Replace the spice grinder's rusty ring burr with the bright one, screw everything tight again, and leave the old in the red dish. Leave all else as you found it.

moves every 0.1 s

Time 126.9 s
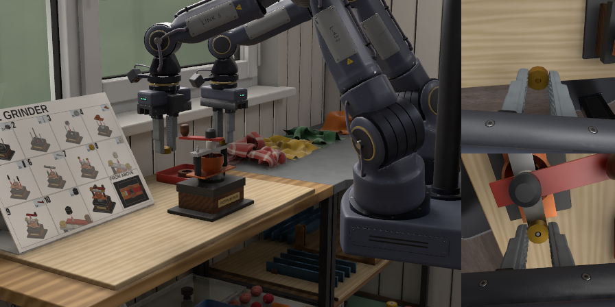C512 R497589683500600500432500573022e568497675 L467584630500600500564500577022e539495620

R501500500500555500500 L501500500500490500500
R501500500500554500500
R501500500500551500511e496510473
R501500500501532500500 L501499500500500500500
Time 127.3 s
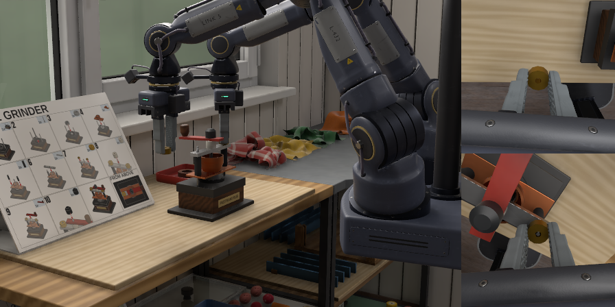C512 R497589683500600500502500600023e567500665 L467584630500600500561500579022e539495620

hold
R501500500500501500500
hold
R501499500
hold
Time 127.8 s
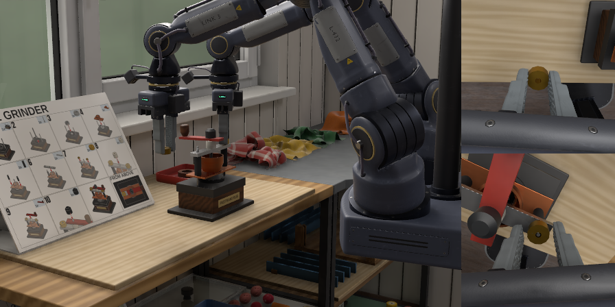C512 R497589683500600500506500600033e567500663 L466584630500600500561500579022e539495620

hold
R502499500500477500500
R502499500500454500500
R501499501500445500500
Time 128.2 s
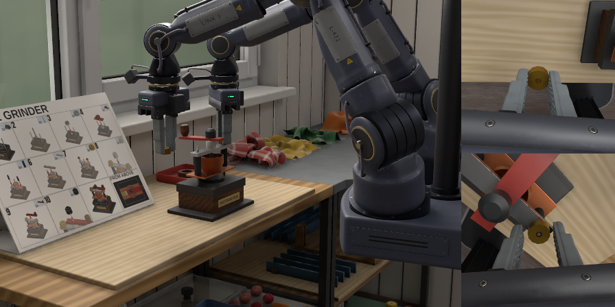C512 R497589683500600500462500592033e567499666 L467584630500600500561500579022e539495620

R501499501500445500500
R501499500500446500500
R501500500500446500500
R501500500500446500500
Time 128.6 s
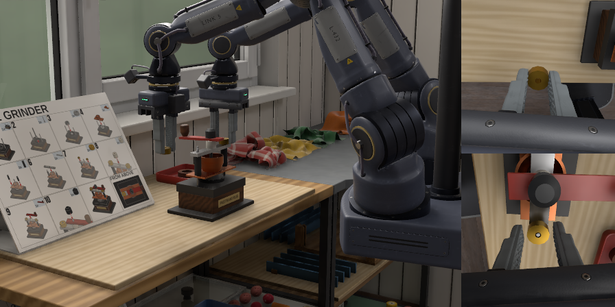C512 R497589683500600500406500533033e568497676 L467584630500600500561500579022e539495620

R501499500500446500500
R501499500500446500500
R501499500500446500500
R502499500500446500500
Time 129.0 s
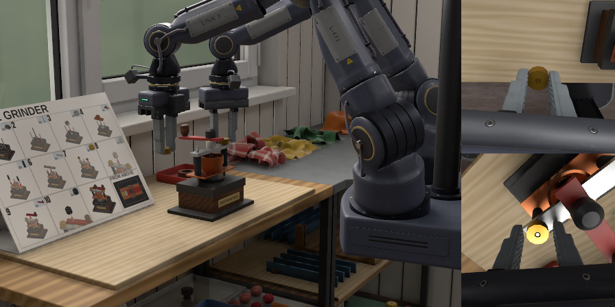C512 R497589683500600500412500453033e568496684 L466584630500600500561500579022e539495620

R502500500500446500500
R501500500500445500500
R501499500500445500500
R501499500500445500500
